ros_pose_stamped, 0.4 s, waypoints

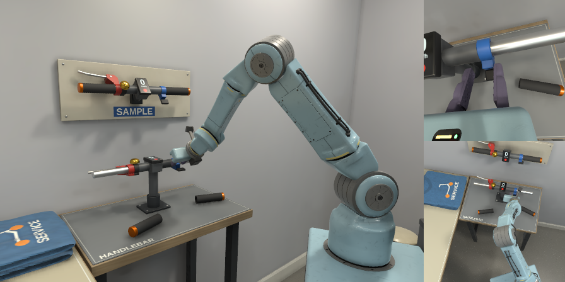R 643 -126 170, 70 -39 -59, -49 -87 0, 33. Base. Camera 182 775 410, 35 -92 -16, -93 -36 2
pose: {position: {x: 0.6432, y: -0.1260, z: 0.1702}, orientation: {x: 0.864, y: -0.223, z: 0.437, w: 0.115}}
gripper: {position: 0.0325}
base: {forward: 0.0000, left: 0.0000, turn_left: 0.000}

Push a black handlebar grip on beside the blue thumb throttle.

pose: {position: {x: 0.6080, y: -0.1294, z: 0.1809}, orientation: {x: 0.880, y: -0.132, z: 0.450, w: 0.073}}
base: {forward: -0.0001, left: 0.0000, turn_left: 0.000}
